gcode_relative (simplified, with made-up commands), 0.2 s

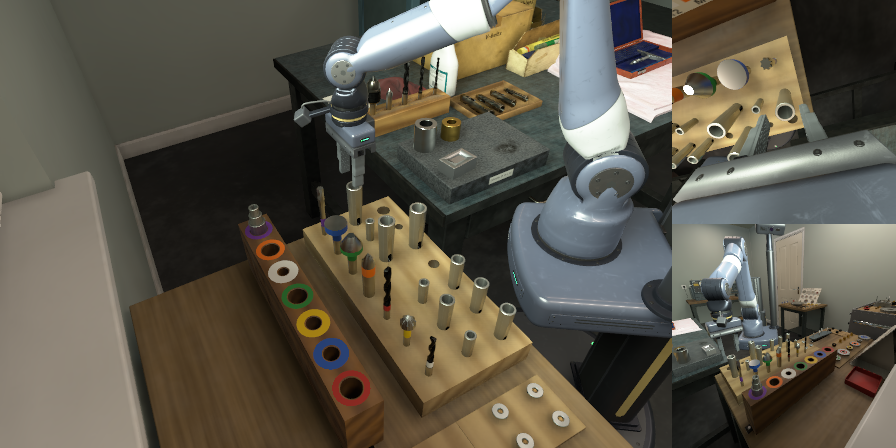R 503 -17 961, 1 1 -100, 58 -81 0, 45. Base. Camera 387 722 1506, 15 -73 -67, -99 -15 -6

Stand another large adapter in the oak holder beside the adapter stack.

G91 G1 X-4.6 Y-3.3 Z-6.0
